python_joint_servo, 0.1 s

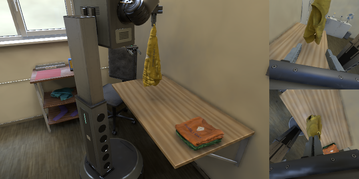R joints 137 11 -115 118 -54 34 -37, 417 -80 583, 0 0 -100, 82 -57 0, 4. L joints 71 40 -112 74 -15 63 -138, 492 170 311, -30 -91 -27, -95 30 4, 70. Torso joints 940. Base. Camera -594 -906 723, 62 64 -45, 71 -71 -1
right.servo_j([2.391, 0.187, -2.011, 2.060, -0.949, 0.587, -0.649])
right.gripper.move(0.004)
left.servo_j([1.235, 0.701, -1.958, 1.290, -0.263, 1.105, -2.414])
left.gripper.move(0.070)
torso.move(0.940)
base.move(0.000, 0.000, 0.000)

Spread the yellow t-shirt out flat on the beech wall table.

right.servo_j([2.404, 0.182, -2.024, 2.068, -0.927, 0.589, -0.796])
right.gripper.move(0.006)
left.servo_j([1.164, 0.674, -1.918, 1.218, -0.215, 1.176, -2.429])
